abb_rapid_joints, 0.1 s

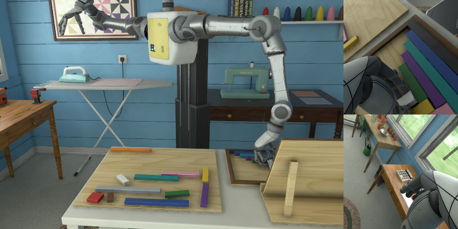R joints 51 85 -12 118 -97 94 -137, 496 -329 548, 0 0 -100, 100 0 0, 104, tips 9 -10 133, 25 112 135, 7 113 135, -11 113 131. L joints -45 90 -47 81 21 27 20, 17 728 31, -29 23 -93, -72 58 38, 20, tips 15 -31 135, 26 -67 136, 7 -67 135, -11 -45 65. Torso joints 867. Base. Camera 948 1423 604, -51 -80 -31, -84 54 -2
T_ROB_R: MoveAbsJ [51.0,85.3,-12.1,117.9,-96.9,94.0,-137.1], vmax, fine, tool0;
T_ROB_R: g_MoveTo 103.7;
T_ROB_R: Set_thumb [8.8,-10.0,133.1];
T_ROB_R: Set_index [24.9,112.3,134.9];
T_ROB_R: Set_middle [6.5,112.7,135.3];
T_ROB_R: Set_ring [-11.4,113.1,131.3];
T_ROB_L: MoveAbsJ [-45.1,90.3,-47.2,81.2,20.6,27.1,19.6], vmax, fine, tool0;
T_ROB_L: g_MoveTo 19.6;
T_ROB_L: Set_thumb [15.3,-31.1,134.8];
T_ROB_L: Set_index [25.9,-67.0,135.6];
T_ROB_L: Set_middle [7.0,-66.8,135.4];
T_ROB_L: Set_ring [-10.8,-44.6,65.1];
Set_torso [867.4];
Set_base [0.0,0.0,0.0];

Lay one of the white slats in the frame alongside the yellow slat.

T_ROB_L: MoveAbsJ [-45.6,90.3,-46.8,81.3,20.9,27.1,19.3], vmax, fine, tool0;
T_ROB_L: g_MoveTo 20.7;
T_ROB_L: Set_thumb [15.4,-30.9,134.6];
T_ROB_L: Set_index [25.8,-68.0,135.5];
T_ROB_L: Set_middle [6.9,-67.7,135.2];
T_ROB_L: Set_ring [-10.8,-44.7,65.4];
Set_base [-0.1,0.2,0.0];
